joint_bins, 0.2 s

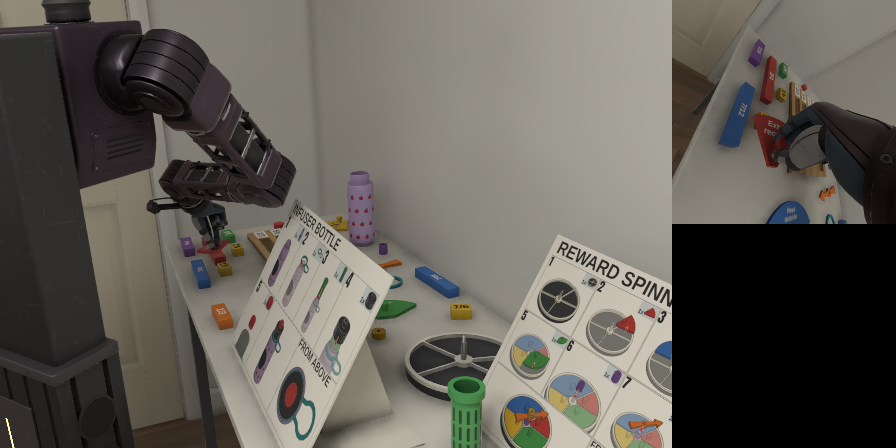R joints 48 0 -89 85 10 -78 60, 439 147 109, 10 -19 -98, 89 46 0, 5, tips 12 30 104, 20 50 105, 6 47 104, -8 35 48, -18 35 44. Torso joints 773. Base. Camera -594 -854 596, 80 52 -31, 53 -85 -5

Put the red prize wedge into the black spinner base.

129 128 128 130 129 126 128 0 128 128 128 128 128 128 128 128 128 128 128 128 128 128 128 115 128 128 128
